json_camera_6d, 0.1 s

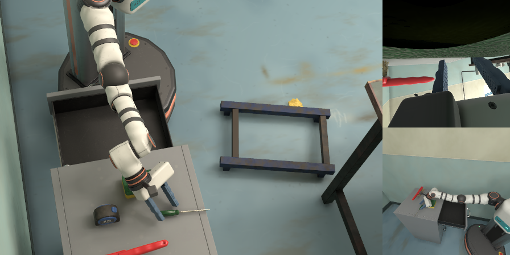R -86 248 1768, 47 82 33, 62 -57 53, 52. Camera 1834, 10 -48 -87
{"arm": {"position": [-0.086, 0.248, 1.768], "rotation": [-0.624, 0.045, 0.780, 0.623, -0.575, 0.531], "gripper": 0.052}}

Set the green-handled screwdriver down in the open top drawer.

{"arm": {"position": [-0.082, 0.251, 1.775], "rotation": [-0.624, 0.043, 0.781, 0.623, -0.575, 0.530], "gripper": 0.040}}
